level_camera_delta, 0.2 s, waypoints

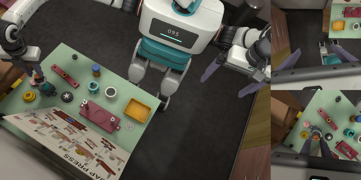R -342 734 392, 0 100 0, 100 0 -2, 32. L 366 538 281, 0 100 0, -93 0 37, 128. Camera 1758, 11 90 42, 99 -12 0

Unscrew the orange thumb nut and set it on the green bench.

R500511500500503500500 L500500500
